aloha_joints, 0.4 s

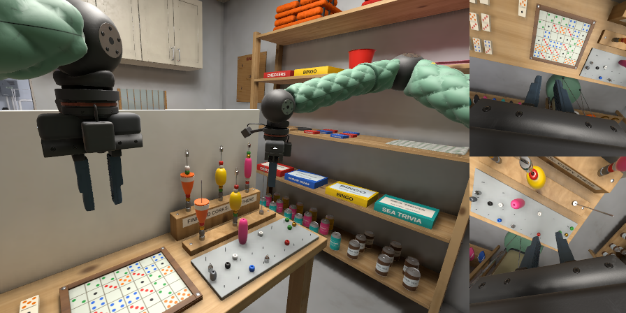R joints 119 31 -110 118 109 -75 38, 630 -13 180, 1 0 -100, 67 -74 0, 30. L joints -45 105 62 125 108 -96 51, 568 410 257, 0 0 -100, 5 -100 0, 24. Torso joints 539. Camera 215 438 401, 77 -58 -25, -60 -80 3
[-0.782, 1.838, 1.085, 2.184, 1.886, -1.684, 0.896, 0.22, 2.072, 0.535, -1.925, 2.052, 1.908, -1.305, 0.657, 0.27, 0.539]

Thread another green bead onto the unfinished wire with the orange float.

[-0.782, 1.837, 1.085, 2.183, 1.885, -1.684, 0.894, 0.22, 1.998, 0.642, -1.987, 2.160, 1.771, -1.260, 0.392, 0.22, 0.539]
